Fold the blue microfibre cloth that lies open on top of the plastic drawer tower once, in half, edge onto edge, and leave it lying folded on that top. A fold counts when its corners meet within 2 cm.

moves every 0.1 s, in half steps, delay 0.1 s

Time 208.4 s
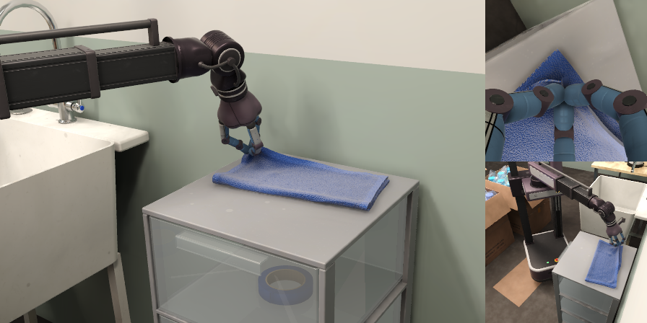C521 R500613558521591536598481492001t500491643i506503642m491503642e465557523

hold
hold
Ri472485475m530485475
Rt500513491i482491486m520491486
Rt500491500i505504500m497504500
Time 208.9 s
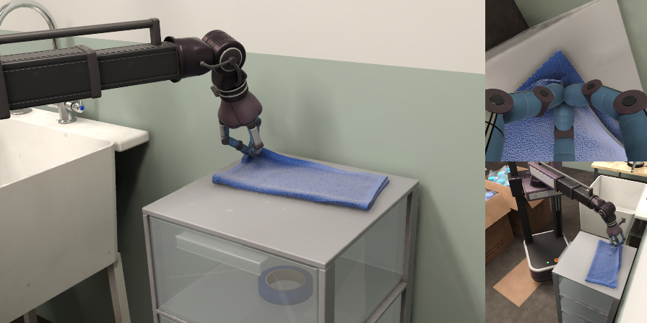C521 R500613558520591536598481493001t500491643i506503642m491503642e466557523

Rt500476503i522514504m480514504
Rt500474504i525516505m477516505
Ri521513504m480513504
Rt500494501i509505501m491505501
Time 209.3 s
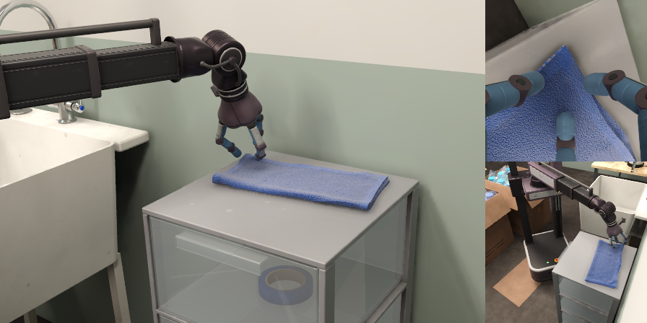C521 R500613558520591536598481493047t500467647i527515646m473515646e466557523

Ri502501500m498501500
R500500500
hold
hold
hold
